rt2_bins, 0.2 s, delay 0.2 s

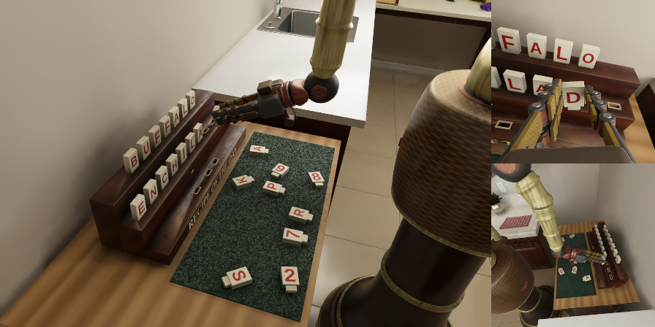R 627 272 157, 85 28 -45, 40 -89 21, 33. Camera 76 970 645, 45 -67 -60, -81 -59 5

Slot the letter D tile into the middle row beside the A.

0 134 131 124 139 126 126 207
